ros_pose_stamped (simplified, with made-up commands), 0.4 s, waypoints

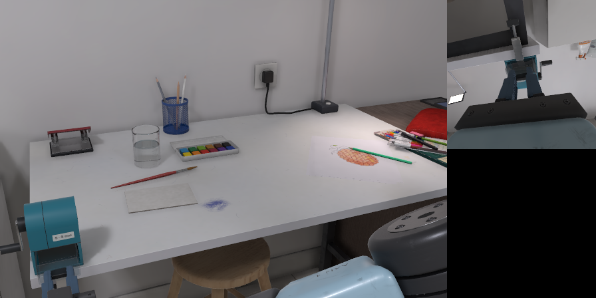R 420 802 22, 100 0 1, 0 100 0, 23. Camera -222 778 495, 86 -34 -38, -37 -93 0
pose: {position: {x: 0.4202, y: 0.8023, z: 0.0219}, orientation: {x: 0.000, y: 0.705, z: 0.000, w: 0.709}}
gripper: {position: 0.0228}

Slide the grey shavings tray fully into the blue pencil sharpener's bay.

pose: {position: {x: 0.4312, y: 0.8024, z: 0.0222}, orientation: {x: 0.000, y: 0.705, z: 0.000, w: 0.709}}
gripper: {position: 0.0130}
